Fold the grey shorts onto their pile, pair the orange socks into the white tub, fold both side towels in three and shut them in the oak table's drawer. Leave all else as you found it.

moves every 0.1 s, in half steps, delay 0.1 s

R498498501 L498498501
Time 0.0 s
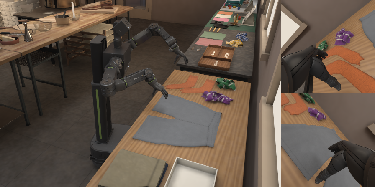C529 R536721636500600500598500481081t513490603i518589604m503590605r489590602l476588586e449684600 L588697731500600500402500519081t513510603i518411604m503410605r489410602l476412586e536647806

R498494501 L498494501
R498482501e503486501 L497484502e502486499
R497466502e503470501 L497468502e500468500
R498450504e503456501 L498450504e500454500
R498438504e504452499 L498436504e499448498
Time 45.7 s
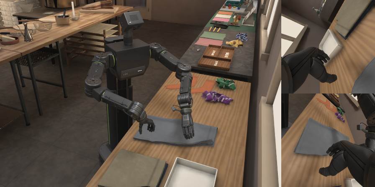C529 R506720535493600494577509564049t513509605i518570605m503570605r489570602l477572592e432662561 L566720526530594483528508596048t512491604i517430605m503430605r489430602l477428592e572669629

hold
R501498504
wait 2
B500497503
B499490512
B497479525
B495468538
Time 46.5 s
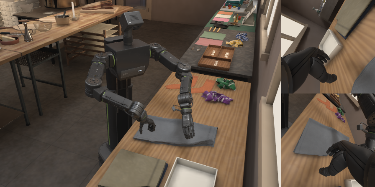C529 R506720535493600494576509564049t513509605i518570605m503570605r489570602l477572592e432662560 L567720526530594483528508596048t512491604i517430605m503430605r489430602l477428592e571669629

B493458549
B493450559
B493443567
B493439573
B492437575
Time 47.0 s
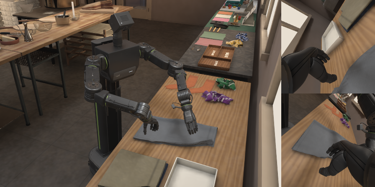C529 R512720535494600493562509578049t513509605i518570605m503570605r489570602l477572592e434662545 L573720538533594489509508599048t512491604i517430605m503430605r489430602l477428592e558669639

B492437576
L498498504 B492438574
B493442569
B494448562
B494455553
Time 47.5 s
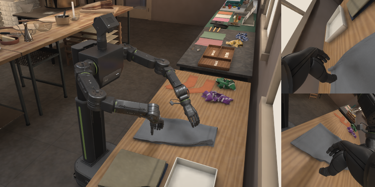C529 R520720535497600492539509592049t513509605i518570605m503570605r489570602l477572592e443662525 L577720554535594499482508598048t512491604i517430605m503430605r489430602l477428592e536669648

B495464543
B496475531
B498486517
hold
hold
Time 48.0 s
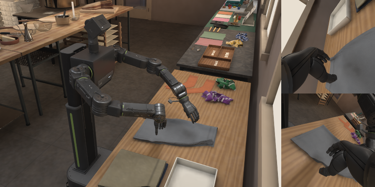C529 R524720536498600491526509596049t513509605i518570605m503570605r489570602l477572592e449662515 L579720563535594504468508594048t512491604i517430605m503430605r489430602l477428592e524669651

hold
hold
hold
hold
hold
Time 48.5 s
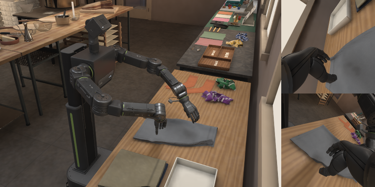C529 R524720536498600491526509596049t513509605i518570605m503570605r489570602l477572592e449662515 L579720564535594503468508594048t512491604i517430605m503430605r489430602l477428592e524669651

hold
R505504507500516500500t500498500i500502500m500502500r500502500l500502500 L495504513498494504500t501502500i500498500m500497500r500498500l500498500
R511510509501530497500t500497500i500503500m500503500r500503500l500503500 L489510522496486505500t501503500i500497500m500496500r500497500l500497500
R515514511501542497500t500497500r500503500 L486514529496482508500t500503500m500497500r500497500
R516516513502544496500 L485516532496480508500
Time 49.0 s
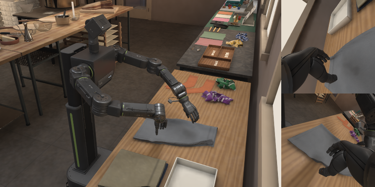C529 R525721537497600492533509594052t513507605i518572605m503572605r489572602l476575592e448663515 L578721565533594504465509593052t513493604i517428605m503428605r489428602l477426592e525669652

R516516513502546496500 L487516531497482509500
R516516513502546496500 L487516531497482509500
R517516510501544497500e499496498 L487516531495480511500
R516516513501544497500e503494501 L485516532494480509500
R516516513501544497500e504494502 L485516532494480509500
